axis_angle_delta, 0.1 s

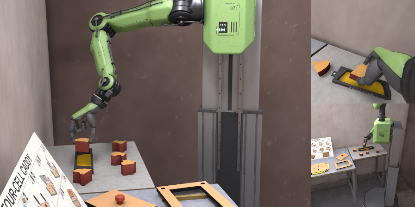R 292 -497 100, 24 8 -97, 33 -95 0, 27, tips 15 18 124, 15 76 126, 6 45 63, -10 43 56. Base. Camera 1561 101 474, -95 -24 -17, -25 97 -1

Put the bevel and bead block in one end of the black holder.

position: 0.0 0.0 0.0; rotation: -0.37 0.83 -0.42 0.1; gripper: 1.2; thumb: 0.1 1.8 -0.3; index: 0.2 -1.8 -0.3; middle: 0.0 0.0 0.0; ring: 0.0 0.0 0.0
base: 0.3 0.0 3.1
